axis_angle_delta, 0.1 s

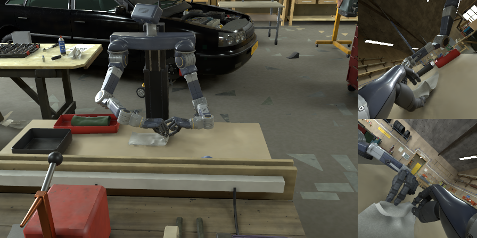R 561 123 872, 0 56 -83, 0 83 56, 0, tips 17 41 123, 25 54 126, 4 48 123, -10 43 56, -22 42 51. L 488 120 855, 15 -75 -65, -13 64 -76, 40, tips 15 -20 124, 24 -74 126, 6 -74 126, -10 -40 66, -22 -39 59. Base. Camera 2213 287 1744, -90 -5 -43, -5 100 -1

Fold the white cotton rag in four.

right thumb: 0.1 2.3 -1.1; index: -0.4 -1.4 -0.6; middle: 0.1 -0.7 -0.4; ring: 0.0 0.0 0.0; little: 0.0 0.0 0.0
left position: 0.0 -0.4 0.1; rotation: -0.06 0.06 -1.00 0.5; thumb: 0.0 0.0 0.0; index: 0.0 0.0 0.0; ring: 0.0 0.0 0.0; little: 0.0 0.0 0.0
